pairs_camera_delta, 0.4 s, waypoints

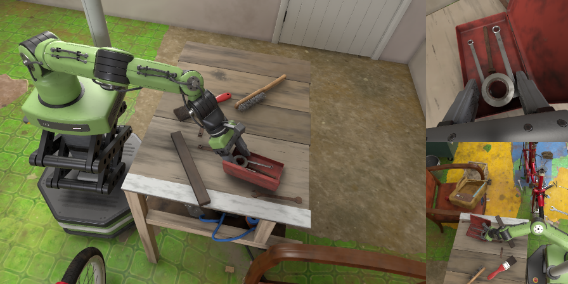R 86 57 951, 52 73 45, -47 68 -56, 58. Camera 804, 6 -62 -78

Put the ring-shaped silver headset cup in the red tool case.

position x=-19 y=-36 z=-28
